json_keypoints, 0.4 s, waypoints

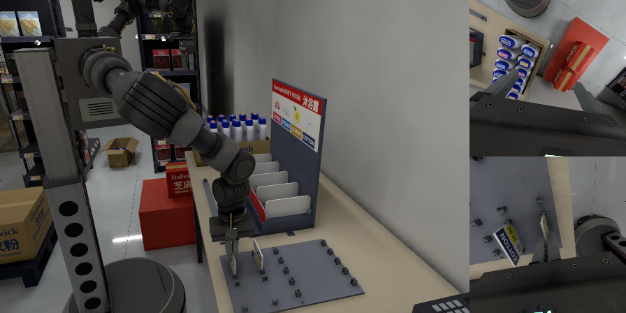R 296 -597 40, -1 0 -100, -98 21 1, 4. L 494 343 449, 0 0 -100, 0 100 0, 110. Base. Camera 25 -1207 607, 39 84 -38, 90 -43 -1
{"right": {"points": [296.9, -597.5, 159.9, 307.5, -599.7, 39.8, 284.6, -594.7, 40.0]}, "left": {"points": [493.9, 342.7, 569.2, 493.9, 407.7, 449.2, 493.9, 277.7, 449.2]}, "base": [0.0, 0.0, 0.000]}

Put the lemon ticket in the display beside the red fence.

{"right": {"points": [296.7, -597.5, 179.8, 306.0, -599.4, 59.7, 286.2, -595.1, 59.9]}, "left": {"points": [493.8, 342.8, 569.2, 493.9, 407.8, 449.2, 493.8, 277.8, 449.2]}}
